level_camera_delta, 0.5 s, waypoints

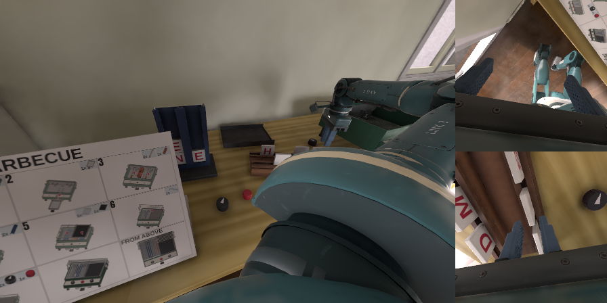R 405 336 537, 0 100 -2, 12 1 99, 25. L -399 83 -128, -1 100 0, 64 1 77, 110. Base. Head -50 36. Camera 1193, 0 59 81, 100 0 0

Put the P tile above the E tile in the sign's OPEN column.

R485536499500494500500 L500500500 B500500500 E500500
